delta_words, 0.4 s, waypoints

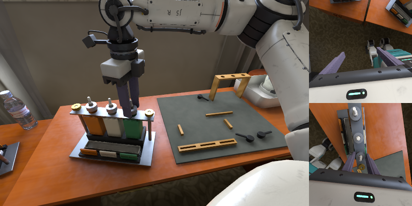R -73 271 327, 0 100 1, 36 -1 93, 41. L -367 66 -81, 0 100 0, 83 0 56, 128. Base. Head -34 37. Camera 432, 0 61 79, 100 0 0

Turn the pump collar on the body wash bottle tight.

R up 1 cw 6 close 17 L right 0 B500500500 E500500
